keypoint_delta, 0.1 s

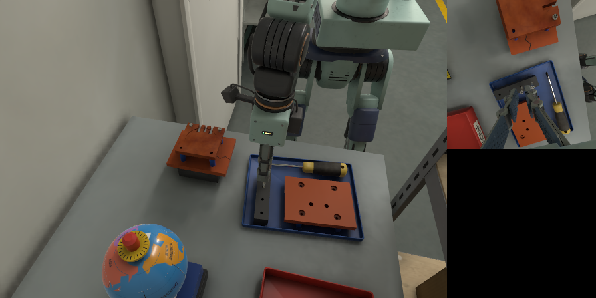R 71 494 380, -1 100 -1, 25 1 97, 18. Base. Camera 589, -2 75 66, 100 3 0

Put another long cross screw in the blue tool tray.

R484479520500499495502499504 B500500500
